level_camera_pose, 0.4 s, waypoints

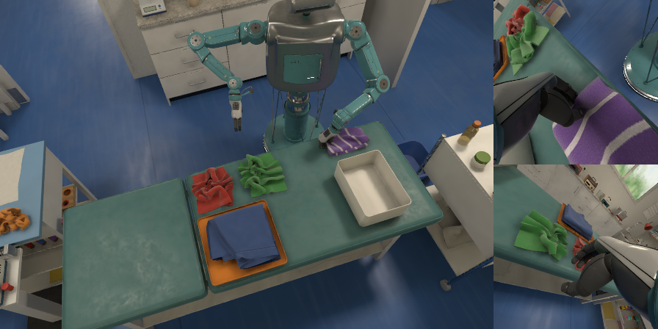R -136 1391 1153, -1 99 -10, -7 -10 -99, 46, tips 15 16 125, 21 77 126, 4 77 126. L 347 1536 1110, 31 95 9, 91 -32 27, 8, tips 16 -38 121, 21 -60 123, 4 -62 123. Base. Camera 2253, -6 84 54, 100 7 0
R466848538499599490493490401046t500500500i500500500m500500500 L587884528531595509591468527008t500500500i500500500m500500500 B500500500

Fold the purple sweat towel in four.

L589885528537592511588461527000t503477490i499516494m500509498
